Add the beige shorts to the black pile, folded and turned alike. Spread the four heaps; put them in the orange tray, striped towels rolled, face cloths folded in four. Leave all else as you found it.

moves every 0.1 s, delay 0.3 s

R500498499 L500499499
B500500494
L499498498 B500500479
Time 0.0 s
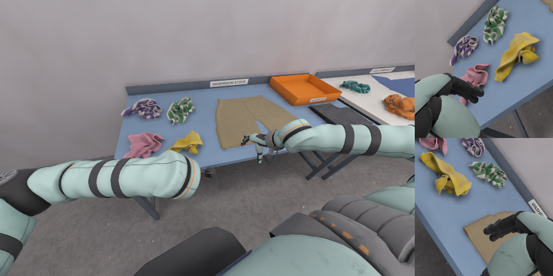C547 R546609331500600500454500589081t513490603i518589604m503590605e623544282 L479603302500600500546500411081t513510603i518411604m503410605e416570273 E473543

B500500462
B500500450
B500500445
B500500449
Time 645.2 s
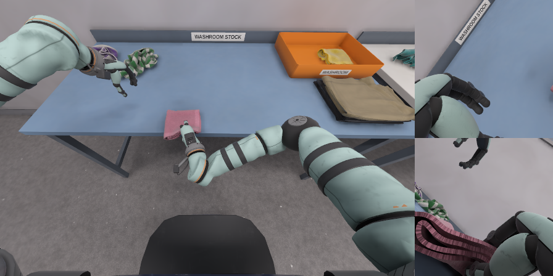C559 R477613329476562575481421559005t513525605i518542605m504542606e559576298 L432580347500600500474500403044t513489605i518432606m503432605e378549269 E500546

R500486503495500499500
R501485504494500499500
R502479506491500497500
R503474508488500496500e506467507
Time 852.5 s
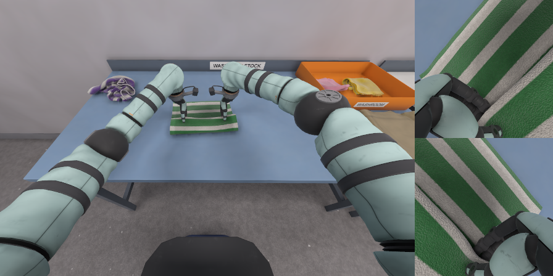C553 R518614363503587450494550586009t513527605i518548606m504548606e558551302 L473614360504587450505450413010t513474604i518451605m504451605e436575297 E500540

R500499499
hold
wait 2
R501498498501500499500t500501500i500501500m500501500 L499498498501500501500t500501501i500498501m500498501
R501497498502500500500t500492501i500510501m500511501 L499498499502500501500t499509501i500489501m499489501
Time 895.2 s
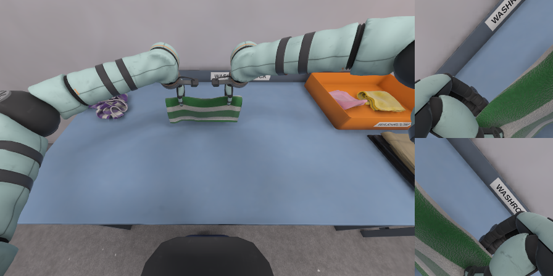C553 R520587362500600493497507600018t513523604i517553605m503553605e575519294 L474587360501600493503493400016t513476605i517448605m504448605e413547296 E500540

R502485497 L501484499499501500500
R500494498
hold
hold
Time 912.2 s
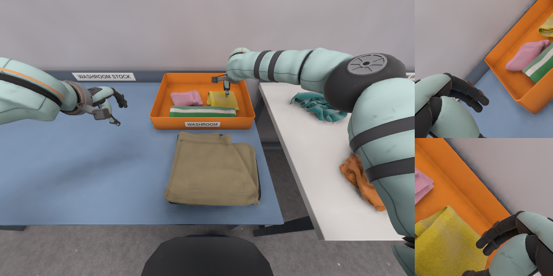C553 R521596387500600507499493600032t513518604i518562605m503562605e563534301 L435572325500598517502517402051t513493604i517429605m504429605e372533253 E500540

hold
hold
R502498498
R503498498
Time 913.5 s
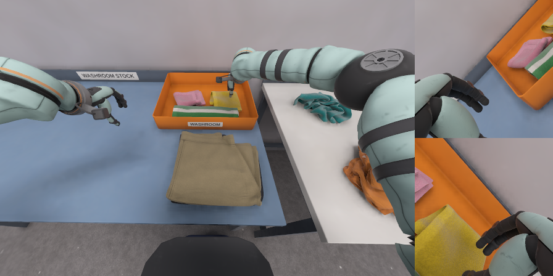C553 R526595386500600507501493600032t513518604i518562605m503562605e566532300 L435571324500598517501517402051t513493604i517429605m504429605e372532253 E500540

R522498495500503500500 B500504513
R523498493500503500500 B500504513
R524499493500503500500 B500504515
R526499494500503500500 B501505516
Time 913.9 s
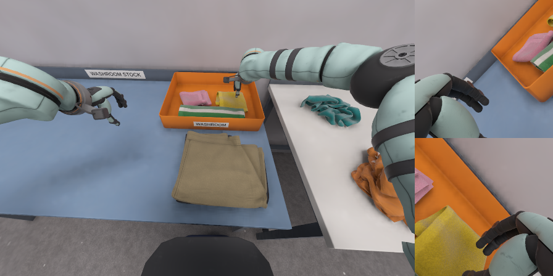C553 R533595385501600507504493600032t513518604i518562605m503562605e572530299 L435571324500598517501517402051t513493604i517429605m504429605e372532253 E500540

R527499493500504500500e514497495 B501505517
R528499493500504500500e514495494 B500505518
R530498491499504500500 B500506519
R531497489499504500500 B501506519
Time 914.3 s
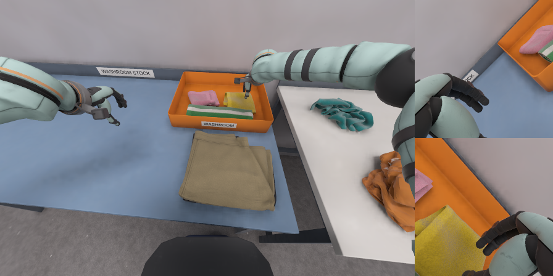C553 R544595383501600508509492599032t513518604i518562605m503562605e579528297 L435571324500598517501517402051t513493604i517429605m504429605e372532253 E500540

R531497490500504500500 B501506520
R533499490500504500500 B500506521
R534499488500504500500 B500507522
R534498487500504500500e518497488 B501507523
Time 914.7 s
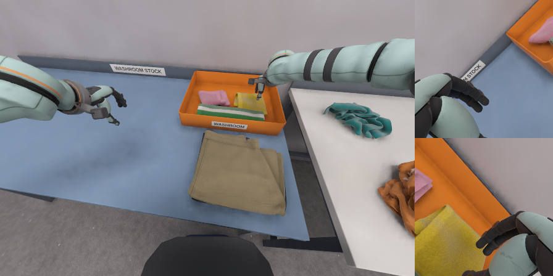C553 R557594380501600507515493599032t513518604i518562605m503562605e588525292 L435571324500598517501517402051t513493604i517429605m504429605e372532253 E500540

R533498486500505500500e517498488 B501507523
R534499486499505500500e516499488 B501507523
R535499485499505500500e517500487 B500507523
R535499484500505500500e517500486 B500507524
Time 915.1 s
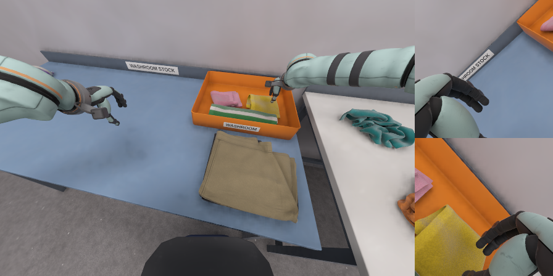C553 R571595375501600507521492597032t513518604i518562605m503562605e597524287 L435571324500598517501517402051t513493604i517429605m504429605e372532253 E500540

R535498483500505500500e516499485 B501507524
R535498483500505500500 B501507524
R535499482500505500500 B500507524
R534499481500505499500 B500507524
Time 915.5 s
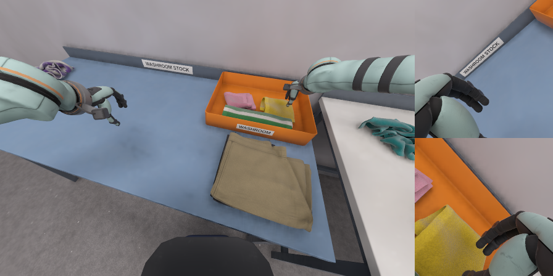C553 R587595369502600507529493596032t513518604i518562605m503562605e606523279 L435571324500598517501517402051t513493604i517429605m504429605e372532253 E500540

R533498480500505499500 B501508524
R533498480499504500500 B501508524
R532499481499504500500 B501507524
R532499480500505500500 B501507524
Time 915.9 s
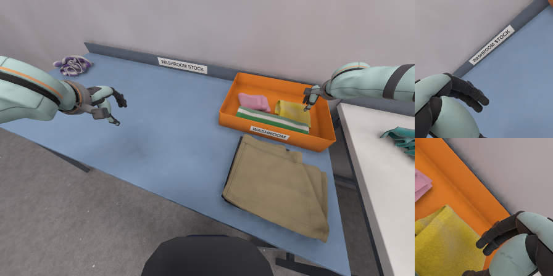C553 R602595361503600507536492593032t513518604i518562605m503562605e614523271 L435571324500598517501517402051t513493604i517429605m504429605e372532253 E500540

R532499479500505500500e510500482 B500507523
R530498479500505500500 B500507523
R528497478500505500500 B501507523
R527498479500504500500 B501506522
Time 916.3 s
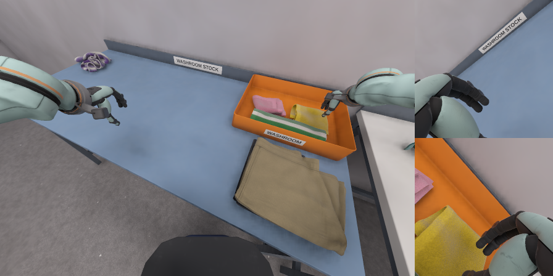C553 R617595353503600507542493590032t513518604i518562605m503562605e621524261 L435571324500598517501517402051t513493604i517429605m504429605e372532253 E500540

R526499480500504500500 B500506521
R526499479500504500500 B500506520
R525498479500504499500 B501506520
R523498480500504500500 B501506519
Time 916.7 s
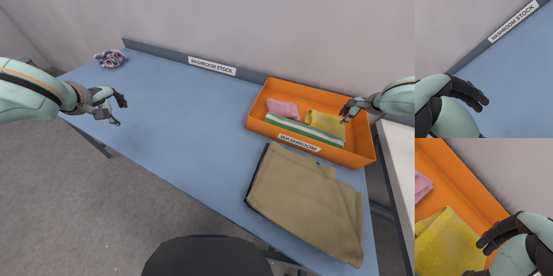C553 R630595344503600507548493587032t513518604i518562605m503562605e625525252 L435572325500598517501517402051t513493604i517429605m504429605e372533254 E500540

R521499481499504500500 B500506518
R520498481500504500500 B500505518
R519497482500503500500 B500505517
R518498483500503500500 B501505515
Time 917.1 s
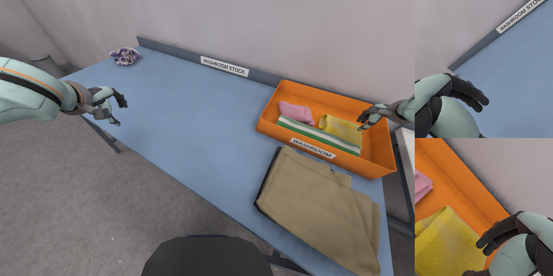C553 R641595336504600506554493584032t513518604i518562605m503562605e628527243 L435572325500598517501517402051t513493604i517429605m504429605e372533254 E500540

R516499483500503499500 B501504514
R515499485500503499500 B500504514
R514499486500503500500 B500504513
R512498486500502500500 B500503511
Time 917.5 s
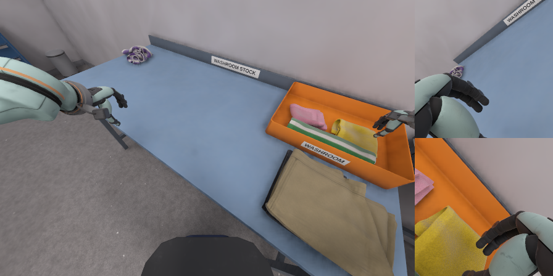C553 R650595328504600506558493581032t513518604i518562605m503562605e630528236 L435572325500598517501517402051t513493604i517429605m504429605e372533254 E500540

R510498488500502500500 B500503510
R509498489500502500500 B500503509
R508498491 B501502507
R506498492500501500500 B501502506
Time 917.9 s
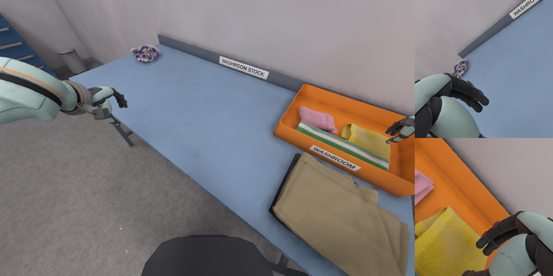C553 R656595323504600506561493579032t513518604i518562605m503562605e630529231 L435572325500598517501517402051t513493604i517429605m504429605e372533253 E500540

R505499494 B500502505
R503498495500501500500e501504498 B500501504
R502498495
hold
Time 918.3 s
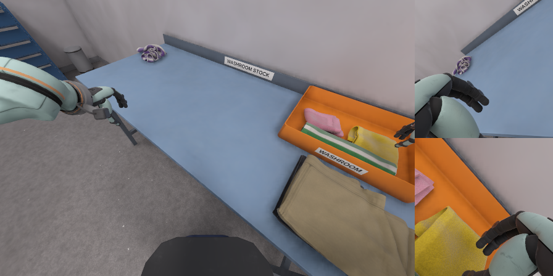C553 R660595318504600506563493577032t513518604i518562605m503562605e631529228 L435572325500598517501517402051t513493604i517429605m504429605e372533254 E500540

R501498499
hold
hold
hold
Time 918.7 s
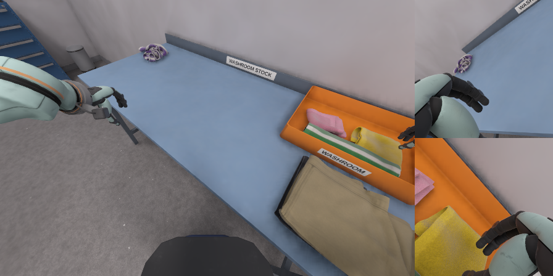C553 R662595316504600506564493577032t513518604i518562605m503562605e631530226 L435571325500598517501517402051t513493604i517429605m504429605e372533254 E500540

E488497
E463492
E429485
E399480
E383477
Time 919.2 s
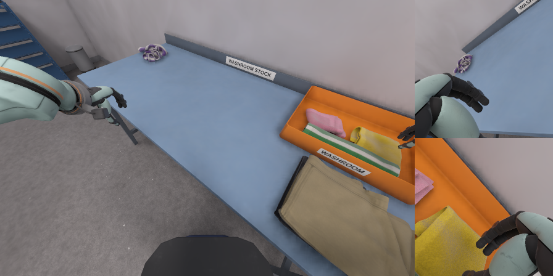C553 R661595318504600506563493578032t513518604i518562605m503562605e631530227 L434571324500598517502517402051t513493604i517429605m504429605e372533252 E499540

E383477
E402480
E434487
hold
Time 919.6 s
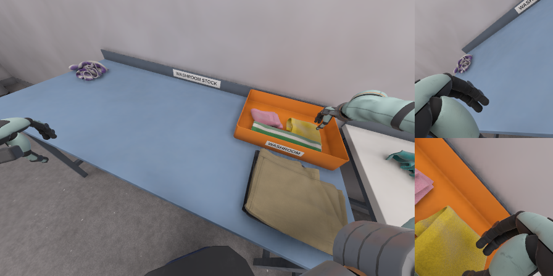C547 R618597370502600507530493595032t513518604i518562605m503562605e623532274 L404573293493598516538517409051t513493604i517429605m504429605e372535204 E478536

hold
hold
hold
hold
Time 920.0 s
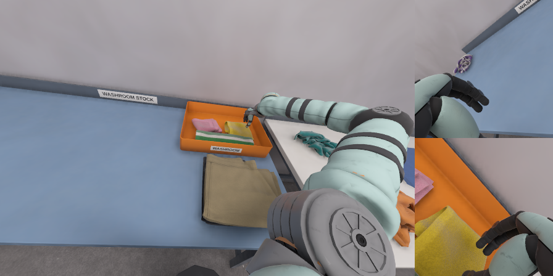C541 R563599401500600507497493600032t513518604i518562605m503562605e600535312 L388576257488598513566517427051t513493604i517429605m504429605e387537161 E458532

hold
R500505505
R500512510
R500515512499500500500
R500515512
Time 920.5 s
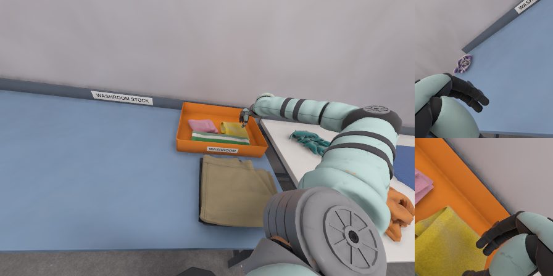C540 R561600402499600507495493600032t513518604i518562605m503562605e599535314 L387576255488598513567517428051t513493604i517429605m504429605e388537160 E457532

R500515512
R500515512500500499500e484505515
R500514509499500499500
R500513506499500500500
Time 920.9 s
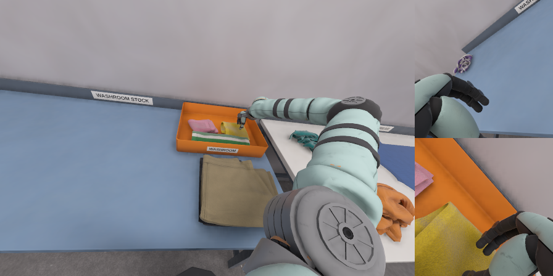C540 R560607408499600506495494600032t513518604i518562605m503562605e592533320 L388576255488598513567517428051t513493604i517429605m504429605e389537160 E457532

R500511506
R500510505500500500500
R500505503
hold
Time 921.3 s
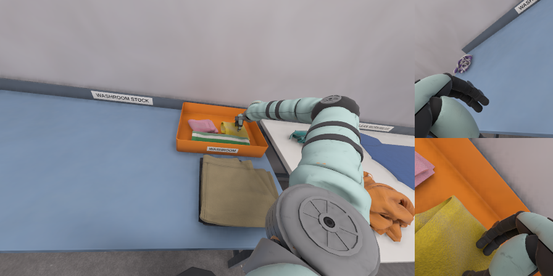C540 R560614412500600504495496600032t513518604i518562605m503562605e586536326 L388576255488598513567517428051t513493604i517429605m504429605e389537160 E457532

hold
hold
hold
hold
R498499498
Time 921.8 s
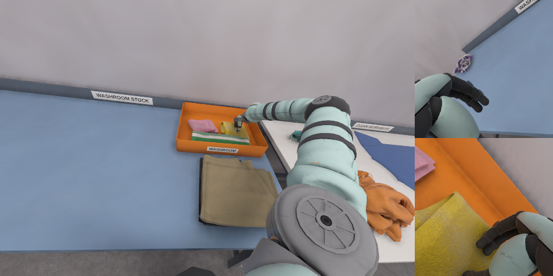C540 R560617413500600504495496600032t513517604i518562605m503562605e583537328 L388576255488598513567517428051t513493604i517429605m504429605e389537160 E457532

hold
R499498499
hold
hold
R500502498
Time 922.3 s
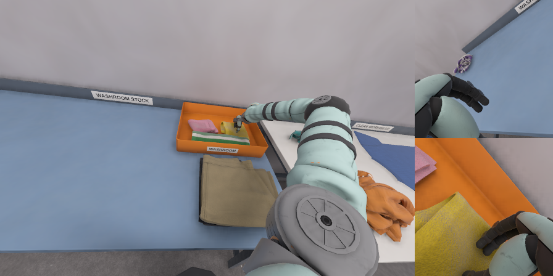C540 R560617413500600504495496600032t513517604i518562605m503562605e583537328 L388576255488598513567517428051t513493604i517429605m504429605e389537160 E457532

R500506498
R500507499
R500507499
R500506498
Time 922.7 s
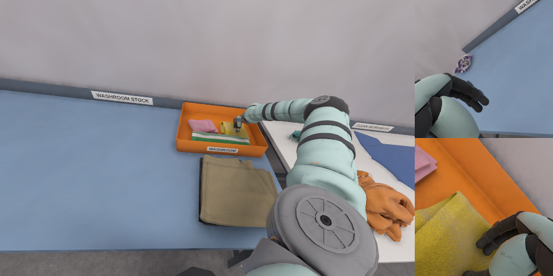C540 R560618413500600504495496600032t513518604i518562605m503562605e583537328 L388576255488598513567517428051t513493604i517429605m504429605e389537160 E457532

R500504499499500500500
Rt500498501
hold
R501504500
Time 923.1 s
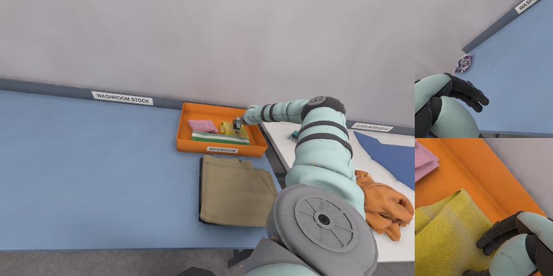C540 R560620414500600504495496600031t513519604i517562605m503562605e582538330 L387576255488598513567518428051t513493604i517429605m504429605e389537161 E457532

R500504504t500497501
R500504508m500499501
R500504510501500500500i501501501m500500501
R501505511t501500500
